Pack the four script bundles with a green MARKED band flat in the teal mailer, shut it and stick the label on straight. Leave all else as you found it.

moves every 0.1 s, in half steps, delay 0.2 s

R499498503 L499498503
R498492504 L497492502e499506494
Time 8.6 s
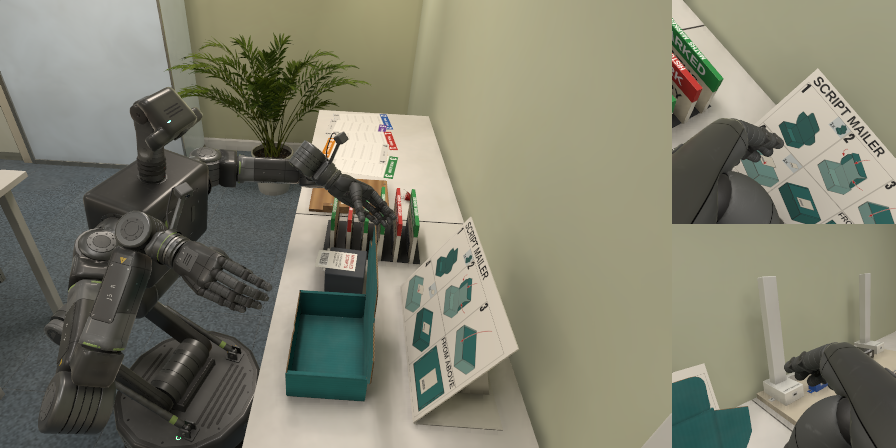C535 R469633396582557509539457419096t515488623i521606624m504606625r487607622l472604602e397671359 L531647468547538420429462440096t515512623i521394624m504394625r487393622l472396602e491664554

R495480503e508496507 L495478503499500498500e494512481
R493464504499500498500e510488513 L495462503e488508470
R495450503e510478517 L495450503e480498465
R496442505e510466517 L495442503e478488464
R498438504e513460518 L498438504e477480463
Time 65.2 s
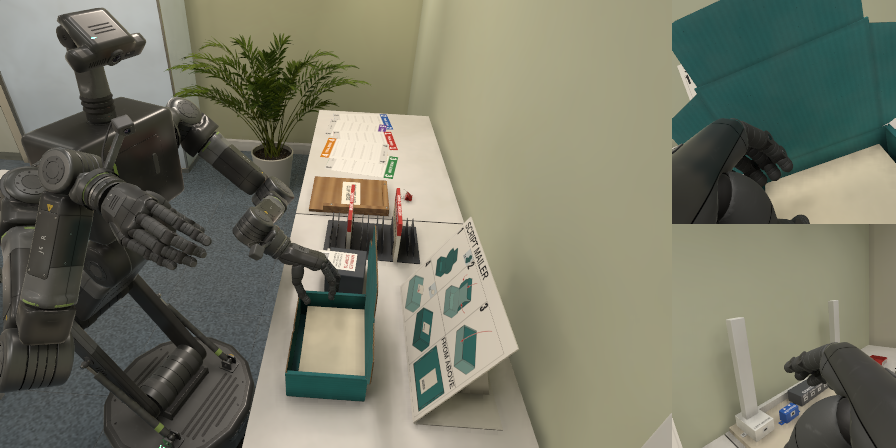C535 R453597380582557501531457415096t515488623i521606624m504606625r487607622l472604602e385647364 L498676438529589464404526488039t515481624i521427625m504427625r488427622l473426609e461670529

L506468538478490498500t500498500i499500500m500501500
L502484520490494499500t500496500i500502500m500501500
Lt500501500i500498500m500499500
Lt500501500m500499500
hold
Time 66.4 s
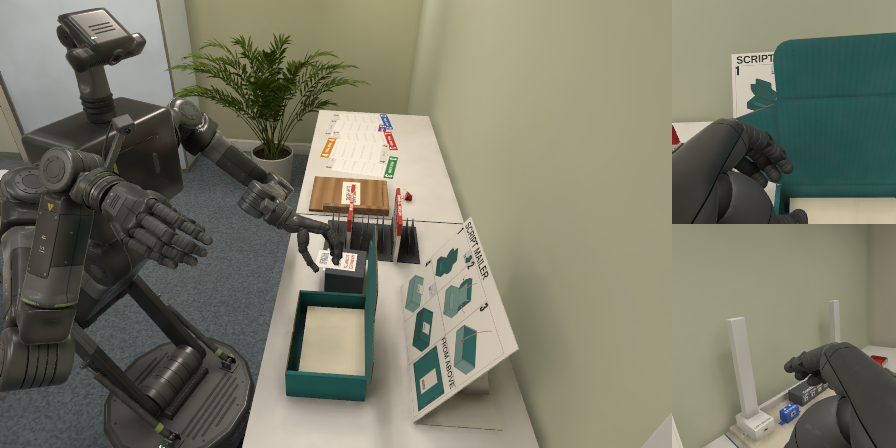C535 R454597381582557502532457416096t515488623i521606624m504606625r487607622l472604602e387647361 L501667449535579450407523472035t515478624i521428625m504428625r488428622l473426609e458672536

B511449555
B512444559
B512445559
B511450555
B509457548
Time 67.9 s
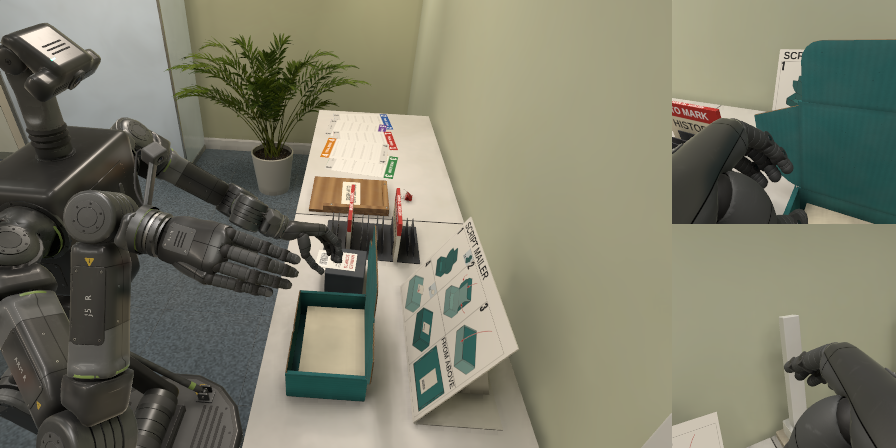C535 R480597368577557528557457430096t515488623i521606624m504606625r487607622l472604602e421647330 L502667448549579463421523444035t515478624i521428625m504428625r488428622l473426609e435672518

hold
R503500510498498501500t500504501i500497501m500496500r500496500l500497502 L500496500495500498500t500497500i500503500m500503500r500504500l500504500
R509506516497496502500t500509501i500491501m500491500r500491500l500493504 L502496495489498497500t500496500i500504500m500505500r500505500l500505500
R519514526495492503500t500511501i500489501m500488500r500488500l500491504 L507494487479498496500t500496500i500504500
R529520534493488504500t500513500i500488500m500488500r500488500l501491504 L511492482472496495500t500498500i500500501m500500501
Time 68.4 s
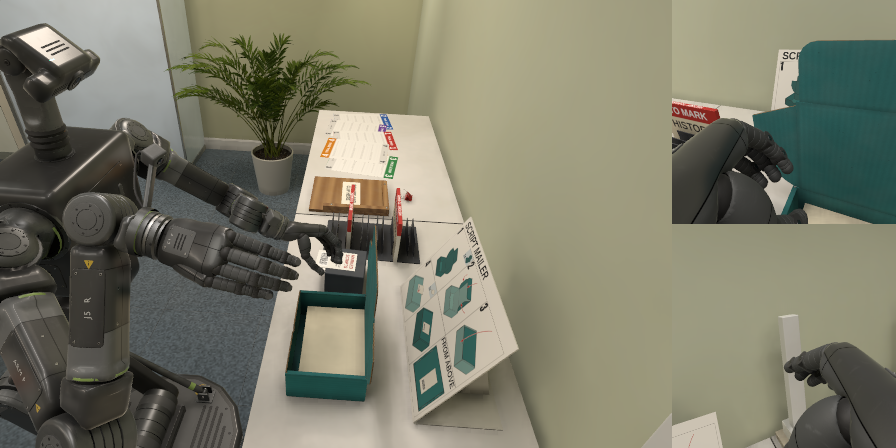C535 R481597368577557529558457431096t515491624i521603625m504604625r488604622l472603603e421647330 L503667447549578462421522443032t515476624i521430625m504430625r488430622l473428609e435672517

R540528546491484505500t500512500i500489500m500488500r500488500l501492503 L514488476461496492500t500491498i500504499m500502499
R549536558489480504500t500512500i500489500m500488500r500488500l500491502 L516486471453494490500t500499500i500501500m500501500
R554542568487478505500t500513500i500489500m500488500r500488500l500488501 L517486465447494488500t500493498i500505499m500503499e476528477
R559544572486476508500t500511500i500489500m500489500r500489500l500488500 L520486461445494488500t500504501i500499500m500500501e475528473
R564546576484474509500i500497500m500498500r500496500l500495500 L520486461445494488500e475528468
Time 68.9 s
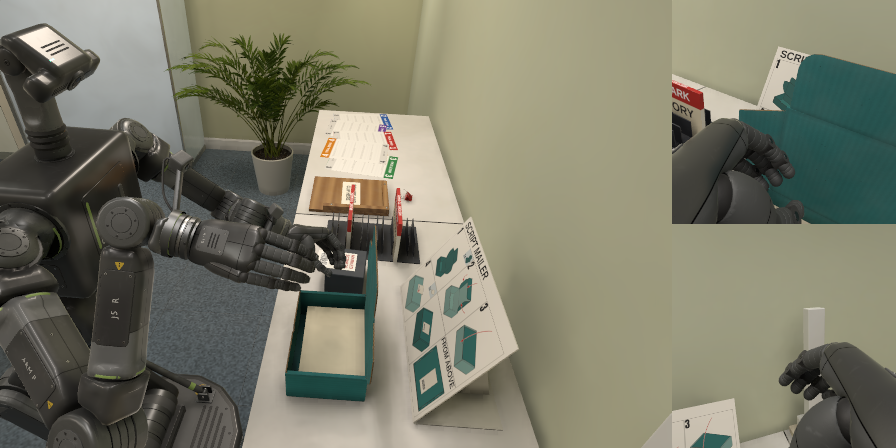C535 R490605378571562533567454442058t515510624i521584626m504584625r488584622l473587609e424651335 L506664441555561443424508436021t515470623i521434625m504433625r488433622l473430609e430678513

R566546576483474507500t500499500i500499500m500499500r500499500 L519488464448494490500m500499500e483520473
R564546576485474506500t500499500i500498500m500499500r500498500l500499500 L516488471456494491500i500500501e494508485
R563546575486474508500t501511498i500491499m500495499r500498500l500498500 L511490475464494493500e497504486
R563546575486474508500t500502500i500498500m500498500 L506492483474496494500
R563546575485476506500t500506499i500497499m500498499 L503496489484498495500
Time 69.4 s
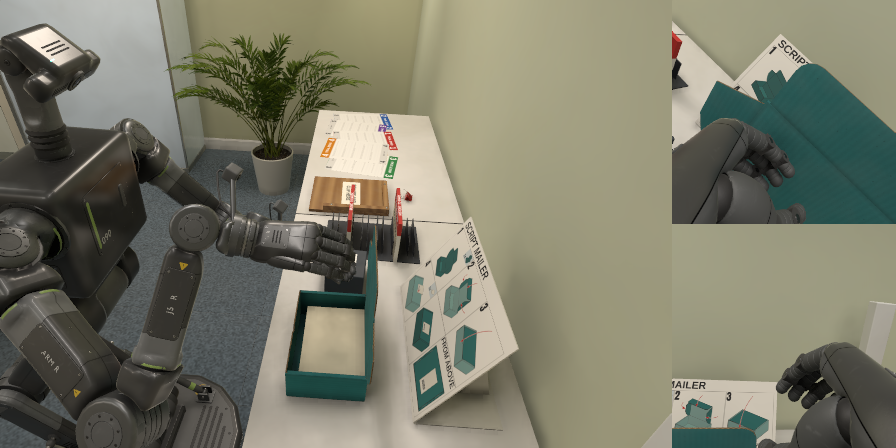C535 R505617397558571539581454464044t515517624i521576626m504577625r488576622l473578609e429653343 L512661431562528427427487433025t515473624i521433625m504433625r488433622l473430609e427682508

R559542572485476506500t499496500i500503500m500500501 L502496495492500498500
R553538566488478507500t500497500i500502500
R545532555490482506500
R536526544492486502500
R524516530494490501500
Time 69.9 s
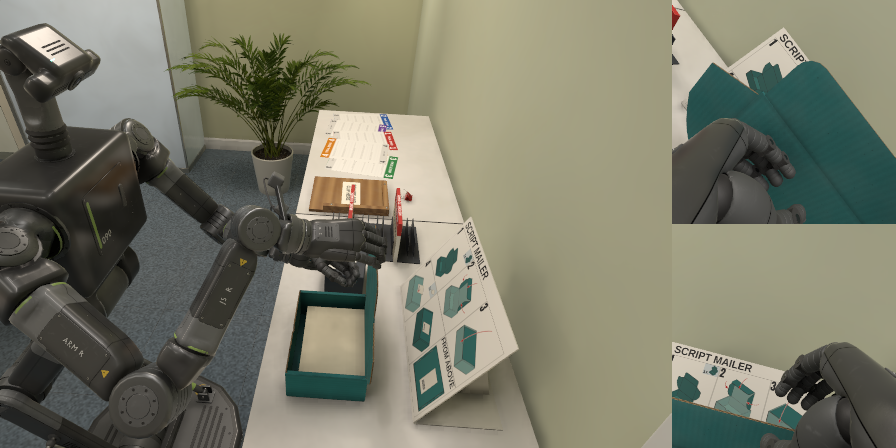C535 R520629414545580540589457487039t515520624i521574625m504575626r488575622l472577609e436652353 L513660428564519425427481434025t515473624i521434626m504433625r488433622l473430609e426683506

R516510521497494502500m500500499
R508502509498496501500
hold
hold
hold
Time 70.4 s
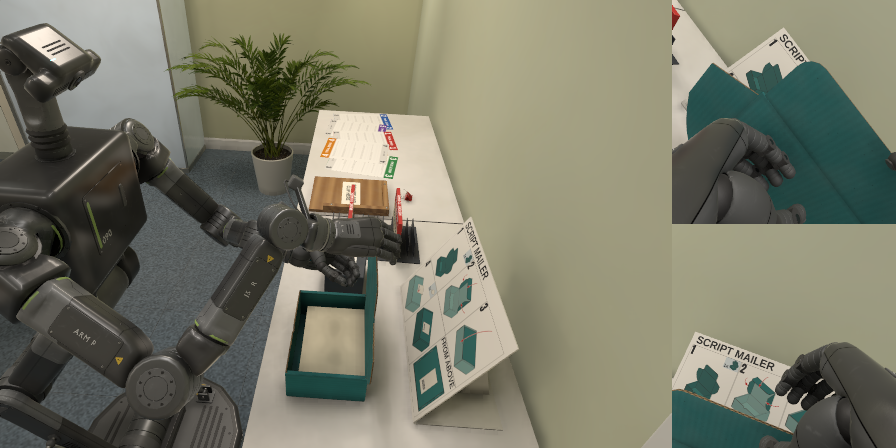C535 R525633420541582540591458495040t515520624i521574625m504574625r488575622l472577609e438651357 L513660428564519425427481434025t515473624i521434626m504433625r488433622l473430609e426683506

hold
hold
R497496502
R495494503
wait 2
R498498501
hold
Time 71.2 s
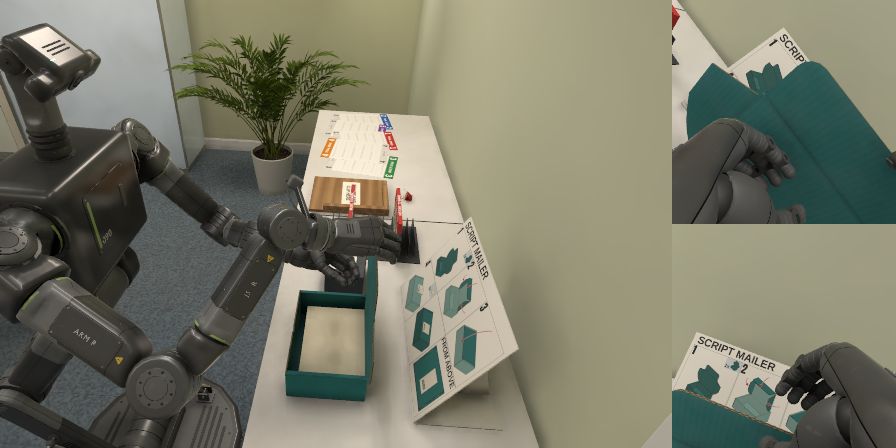C535 R524632420541582540590458495040t515520624i521574625m504574625r488575622l472577609e438651357 L513660428564519425427481434025t515473624i521434626m504433625r488433622l473430609e426683506

R498504501 L501498502
R497514499 L507498501
R496528500 L519498501
R496540500 L529496498499500498500
R494544501e483524491 L531498498
R491538500e485520490 L525498500
